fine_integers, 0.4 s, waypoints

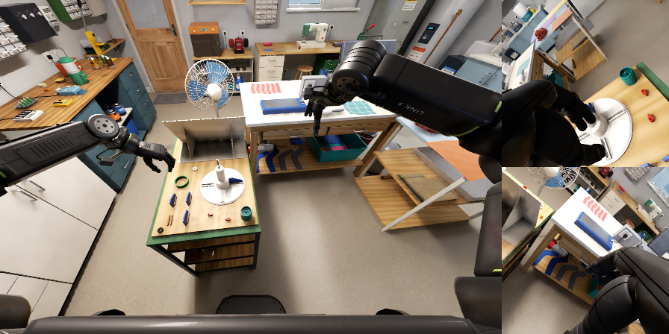R 564 -181 467, 0 0 -100, 100 0 0, 81, tips 13 -10 103, 18 89 104, 3 89 105, -11 90 102, -24 88 86. L 515 307 308, 0 0 -100, -25 97 0, 24, tips 13 -21 105, 20 -58 105, 6 -57 105, -9 -34 55, -18 -33 50. Base. Head 0 49. Camera 133 3 756, 66 0 -75, 0 -100 0
56356,-18050,46693,-22212,-22213,41,8060,1254,-1028,10332,1775,8898,10427,330,8947,10526,-1055,8990,10218,-2367,8784,8576,51515,30701,30786,-4028,31156,-41,2390,1292,-2103,10478,1988,-5774,10549,552,-5732,10497,-867,-3431,5512,-1778,-3291,4984,0,0,0,-16,8484

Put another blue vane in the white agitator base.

56312,-18153,46699,-22210,-22209,40,8060,1253,-1026,10332,1776,8898,10428,330,8947,10526,-1056,8989,10218,-2368,8783,8577,51504,30635,30817,-4030,31141,-24,2364,1305,-2167,10480,1986,-5731,10547,552,-5770,10569,-870,-3428,5523,-1747,-3296,4988,561,5541,-1365,0,8484
